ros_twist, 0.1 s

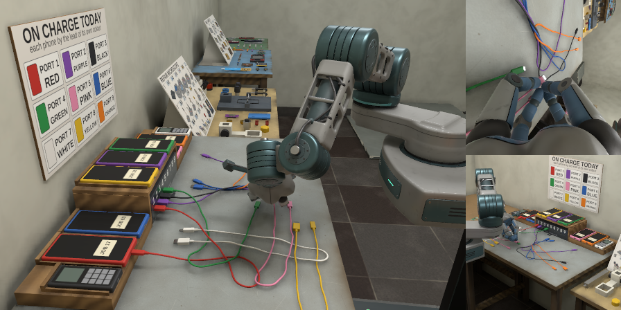R 427 27 54, -8 -77 -63, -84 -29 46, 11, tips 0 -20 157, 8 0 157, 0 9 158, -9 0 157. Base. Camera 432 862 530, 11 -90 -42, -99 -12 0

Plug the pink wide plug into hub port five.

twist: {linear: {x: 0.001, y: 0.001, z: 0.009}, angular: {x: 0.00, y: 0.00, z: 0.00}}
gripper: {position: 0.000}
thumb: {thumb_x: 0.000, thumb_y: 0.000, thumb_z: 0.000}
index: {index_x: 0.000, index_y: 0.000, index_z: 0.000}
middle: {middle_x: 0.000, middle_y: 0.000, middle_z: 0.000}
ring: {ring_x: 0.000, ring_y: 0.000, ring_z: 0.000}
cmd_vel: {linear: {x: 0.000, y: 0.000}, angular: {z: 0.00}}
